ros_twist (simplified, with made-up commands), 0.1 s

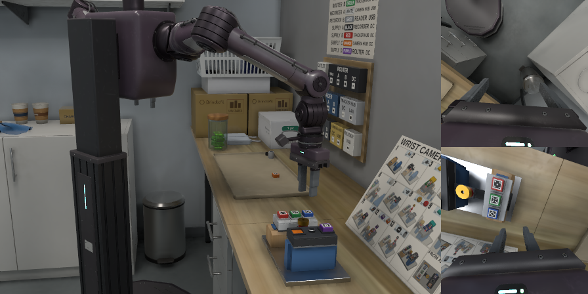R 122 -642 884, 0 0 -100, 34 94 0, 36. L 410 421 975, 0 0 -100, 0 100 0, 110. Base. Camera -879 -1234 1284, 72 65 -24, 67 -74 0

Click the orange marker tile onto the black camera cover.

right_twist: {linear: {x: 0.163, y: 0.154, z: -0.028}, angular: {x: 0.00, y: 0.01, z: 0.58}}
right_gripper: {position: 0.036}
left_twist: {linear: {x: 0.000, y: 0.000, z: 0.000}, angular: {x: 0.00, y: 0.00, z: 0.00}}
left_gripper: {position: 0.110}
cmd_vel: {linear: {x: 0.000, y: 0.000}, angular: {z: 0.00}}
